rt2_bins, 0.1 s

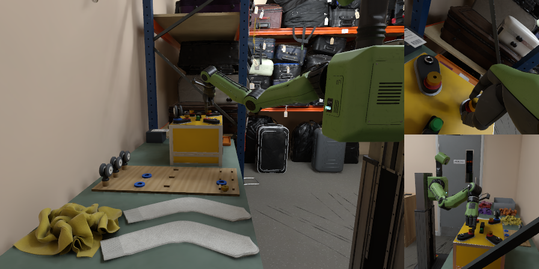R 472 -702 239, 1 -1 -100, -5 -100 1, 14, tips 17 28 123, 16 71 126, 7 44 74, -10 40 66. Base. Camera 491 698 391, 1 -98 -20, -100 0 0

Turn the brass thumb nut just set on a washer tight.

0 126 127 127 128 130 127 214 128 128 128 128 128 128 128 128 128 128 128 128 128 128 128
